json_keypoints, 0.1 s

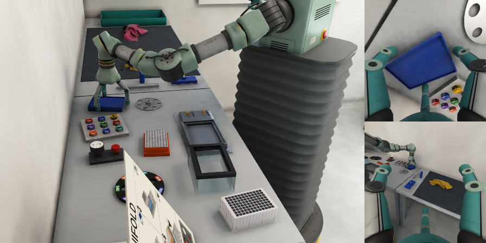R 396 -209 290, 38 92 -7, 87 -38 -30, 142, tips 0 -82 147, 71 41 147, -71 41 147. L 525 531 23, 0 0 -100, -79 -61 0, 122, tips 0 69 146, 60 -35 147, -60 -34 146. Base. Camera -506 1364 683, 54 -68 -50, -78 -63 2
{"right": {"points": [350.3, -319.4, 298.4, 325.5, -177.6, 314.4, 466.9, -240.0, 265.5], "thumb": [0.0, -81.8, 146.7], "index": [70.7, 40.8, 146.7], "middle": [-70.7, 40.8, 146.7]}, "left": {"points": [524.7, 531.4, 143.5, 468.8, 488.2, 23.2, 581.7, 574.6, 23.7], "thumb": [0.0, 69.1, 146.2], "index": [59.8, -34.9, 146.6], "middle": [-59.7, -34.4, 146.3]}, "base": [0.0, 0.0, 0.000]}

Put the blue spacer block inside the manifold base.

{"right": {"points": [350.4, -319.3, 298.2, 325.6, -177.5, 314.3, 467.0, -239.9, 265.4]}, "left": {"points": [524.8, 531.5, 143.5, 477.5, 495.0, 23.3, 573.0, 568.1, 23.7], "thumb": [0.0, 59.1, 146.2], "index": [49.5, -28.7, 146.6], "middle": [-48.4, -28.2, 146.4]}, "base": [0.1, 0.1, 0.000]}
